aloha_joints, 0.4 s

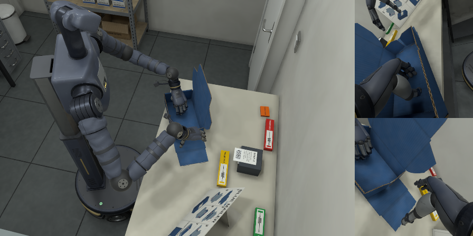R joints 17 41 -26 114 37 -71 14, 501 -212 127, 0 0 -100, 92 39 0, 96, tips 15 -12 123, 21 106 124, 4 106 125, -13 104 122, -28 102 103. L joints 27 28 -46 90 63 -61 -44, 470 74 17, 1 -1 -100, -22 97 -1, 38, tips 15 -19 124, 21 -71 126, 4 -73 126, -13 -72 121, -28 -74 109. Torso joints 824. Base. Camera 303 -999 1437, 9 58 -81, 99 -15 1
[0.463, 0.495, -0.807, 1.573, 1.101, -1.068, -0.769, 0.40, 0.015, -0.019, 0.124, 0.021, -0.071, 0.126, 0.004, -0.073, 0.126, -0.013, -0.072, 0.121, -0.028, -0.074, 0.109, 0.296, 0.708, -0.451, 1.995, 0.646, -1.238, 0.243, 1.00, 0.015, -0.012, 0.123, 0.021, 0.106, 0.124, 0.004, 0.106, 0.125, -0.013, 0.104, 0.122, -0.028, 0.102, 0.103, 0.824, 0.000, 0.000, 0.000]

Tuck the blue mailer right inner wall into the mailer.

[0.455, 0.490, -0.813, 1.539, 1.105, -1.057, -0.795, 0.54, 0.014, -0.011, 0.126, 0.021, -0.080, 0.126, 0.004, -0.075, 0.127, -0.013, -0.071, 0.121, -0.028, -0.074, 0.109, 0.205, 0.703, -0.398, 1.934, 0.524, -1.161, 0.349, 0.73, 0.015, 0.003, 0.124, 0.021, 0.087, 0.125, 0.004, 0.087, 0.125, -0.013, 0.086, 0.122, -0.028, 0.087, 0.109, 0.823, 0.000, 0.000, 0.000]
